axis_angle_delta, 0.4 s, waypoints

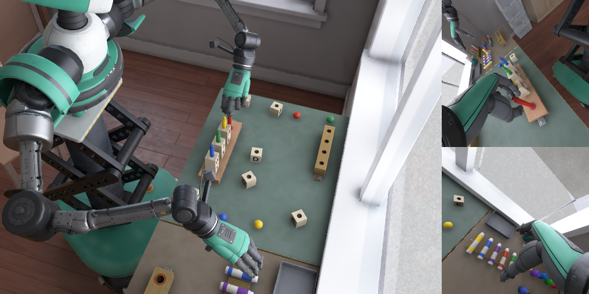R 602 -358 192, 0 0 -100, 100 0 0, 96, tips 15 -12 123, 21 106 124, 4 106 125, -13 107 122, -28 104 102. L 436 163 123, 0 2 -100, 1 100 2, 22, tips 15 -28 124, 24 -65 125, 6 -66 126, -10 -40 66, -21 -40 59. Base. Camera 708 -805 1157, -19 60 -78, 95 31 1

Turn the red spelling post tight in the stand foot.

right position: 0.0 0.0 0.0; thumb: 0.0 0.0 0.0
left position: 0.0 -0.1 0.0; rotation: -0.01 -0.01 1.00 40.7; thumb: 0.0 0.0 0.0; index: 0.0 -0.1 0.0; middle: 0.0 0.0 0.0; ring: 0.0 -0.1 -0.1; little: 0.0 0.0 -0.1
base: 0.0 0.0 0.0
